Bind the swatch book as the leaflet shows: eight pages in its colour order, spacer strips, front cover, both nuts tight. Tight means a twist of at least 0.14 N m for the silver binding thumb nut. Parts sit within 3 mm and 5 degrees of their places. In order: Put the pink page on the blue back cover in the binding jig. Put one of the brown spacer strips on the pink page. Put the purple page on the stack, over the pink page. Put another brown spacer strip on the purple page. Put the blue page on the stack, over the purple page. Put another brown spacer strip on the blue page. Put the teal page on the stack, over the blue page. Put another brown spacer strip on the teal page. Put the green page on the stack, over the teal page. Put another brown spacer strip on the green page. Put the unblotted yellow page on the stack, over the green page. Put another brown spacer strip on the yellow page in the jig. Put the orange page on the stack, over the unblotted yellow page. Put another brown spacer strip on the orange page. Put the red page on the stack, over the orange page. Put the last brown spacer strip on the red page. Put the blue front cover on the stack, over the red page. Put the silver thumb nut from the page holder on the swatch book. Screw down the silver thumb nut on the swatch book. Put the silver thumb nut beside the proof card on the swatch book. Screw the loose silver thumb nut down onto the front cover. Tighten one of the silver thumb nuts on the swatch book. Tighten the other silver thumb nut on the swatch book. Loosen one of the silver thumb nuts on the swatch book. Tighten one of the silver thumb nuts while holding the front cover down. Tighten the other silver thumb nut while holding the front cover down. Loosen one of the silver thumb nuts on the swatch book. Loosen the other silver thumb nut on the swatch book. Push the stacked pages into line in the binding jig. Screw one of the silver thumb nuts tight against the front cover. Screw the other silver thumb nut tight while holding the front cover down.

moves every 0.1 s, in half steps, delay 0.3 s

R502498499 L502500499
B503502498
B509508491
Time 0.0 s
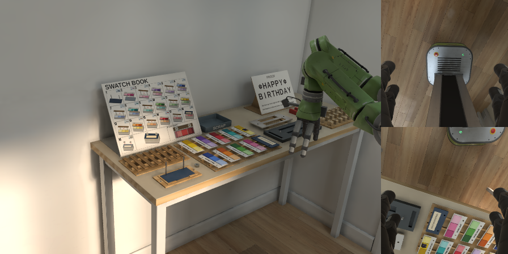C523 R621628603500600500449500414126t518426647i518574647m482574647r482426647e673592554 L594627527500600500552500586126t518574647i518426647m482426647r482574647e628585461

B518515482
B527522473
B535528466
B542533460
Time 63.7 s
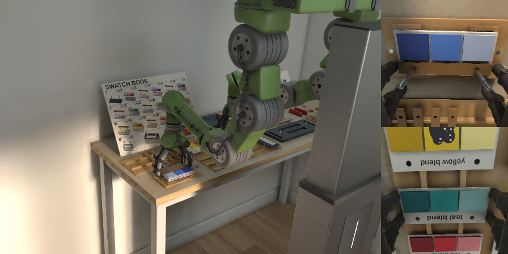C523 R551675649500600500561500421116t518434647i518566647m482566647r482434647e595605586 L487673563500600500420500440126t518572646i518429646m482436648r482565648e532622501

hold
hold
R501486498 L501486498
R501472498 L501472498
R498456492500504500500 L501454498
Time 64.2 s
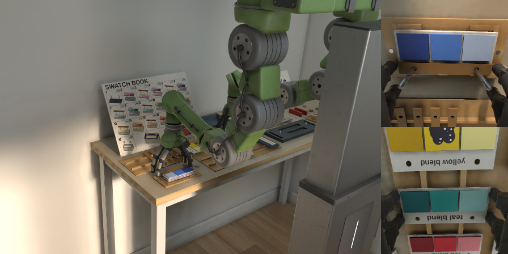C523 R551675649500600500561500421116t518434647i518566647m482566647r482434647e595605586 L487673563500600500420500440126t518572646i518428647m482429647r482571647e532622501

R490446481500508500500 L497440496500498500500
R473456453500520500500 L481436485500488500500
R457472429500534500500 L459442471500478500500
R448482415498542499500 L437464457498466499500
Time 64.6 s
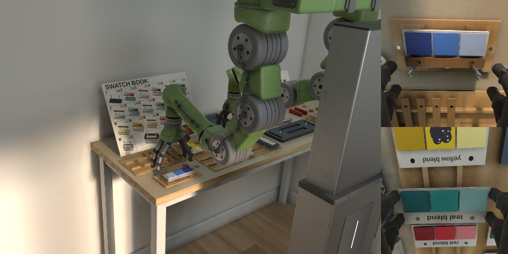C523 R550668648500600500559500419116t518434647i518566647m482566647r482434647e595604585 L487665563499600500420500440126t518572646i518428647m482429647r482571647e532621502

R444484410498542499500 L421488444498458499500
R444488410498542499500 L414498440500454500500e468492501
R447488410498542499500 L414500440500452500500e466490500
R448488411500542500500 L418498442499454502500
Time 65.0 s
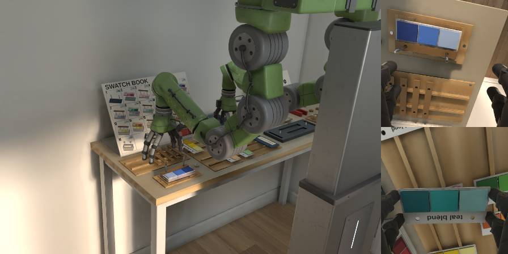C523 R541662633500600500537500407116t518434647i518566647m482566647r482434647e594605578 L477655556500600500434500425126t518572646i518428647m482429647r482571647e528617503

R447486412499542502500 L421498444499456502500
R447486412497542501500 L431498451499460502500
R447486412497542501500 L444498461499468502500
R447488412499542502500 L459498471499478502500
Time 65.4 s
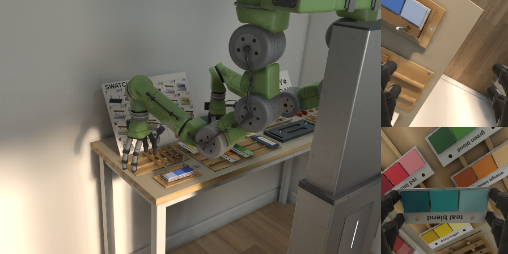C523 R529659613500600501505501400116t518434647i518566647m482566647r482434647e591607569 L458655543500600500464500407126t518572646i518428647m482429647r482571647e521615503

R447488412499542502500 L474498481499486502500
R448490411499542502500 L490496490499492502500
R448492411497542501500
R449496413497542501500
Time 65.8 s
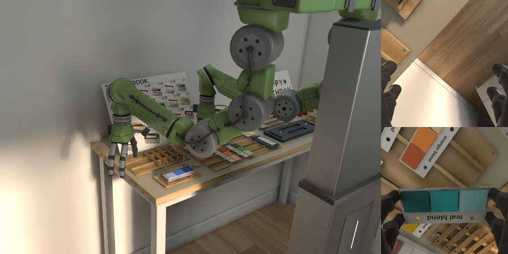C523 R516657594500600501474501404116t518434647i518566647m482566647r482434647e587608563 L446656535501600500485500401126t518572646i518428647m482429647r482571647e513615503

R447496412499542502500
R449498413499542502500
R452500417499540502500
R459506428499534502500
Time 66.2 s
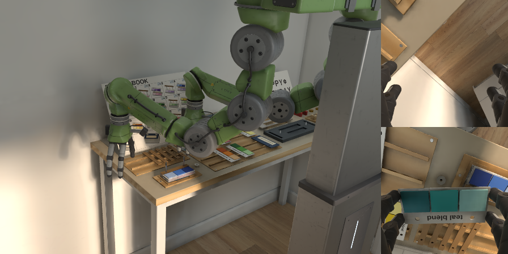C523 R505656575501600500444501417116t518434647i518566647m482566647r482434647e579607558 L445655534500600500487500401126t518572646i518428647m482429647r482571647e512614503

R469512444499526502500
R483518468499516502500
R496520491
R503516499
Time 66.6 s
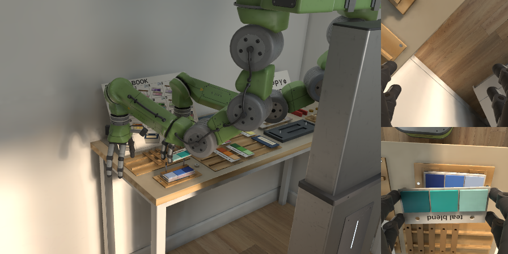C523 R494657558501600501424501435116t518434647i518566647m482566647r482434647e571605552 L445656534500600500487500401126t518572646i518428647m482429647r482571647e512614503

R504504502499500502500
hold
R503498499
hold
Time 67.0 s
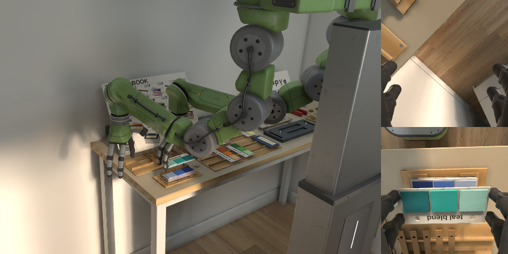C523 R492661555500600500421501439116t518434647i518566647m482566647r482434647e569606550 L445655535500600500487500401126t518572646i518428647m482429647r482571647e512614503

hold
L504498502
hold
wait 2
R503504499
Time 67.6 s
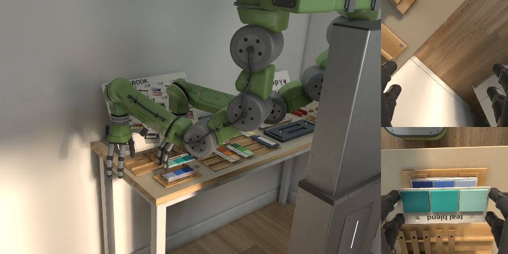C523 R492661555500600500421500439116t518434647i518566647m482566647r482434647e569606550 L445656535500600500487500401126t518572646i518428647m482429647r482571647e512614503

R504510500
R504514502
R502514501
R503514499
